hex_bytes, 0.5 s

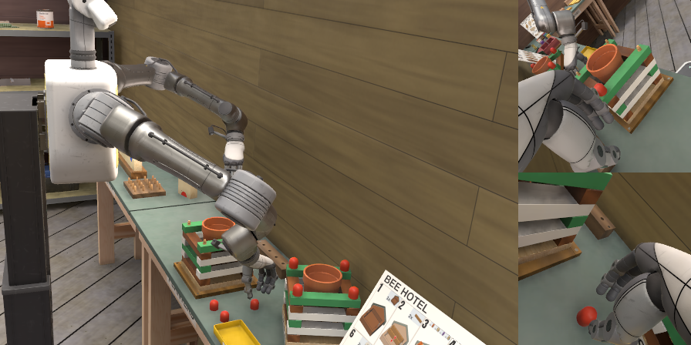R 47 867 1453, 0 100 0, 64 0 77, 35, tips 14 25 134, 25 76 135, 6 76 135, -11 77 131. L -59 692 1865, 0 100 0, -9 0 100, 31, tips 15 -27 134, 25 -74 135, 7 -74 136, -12 -74 132. Camera 926, 2 33 94, 100 -7 0

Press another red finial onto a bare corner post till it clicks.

8097FF955800800800AA4800800800800800800800800800800800800801804801800800800B4A800800800800800800800800800800800800
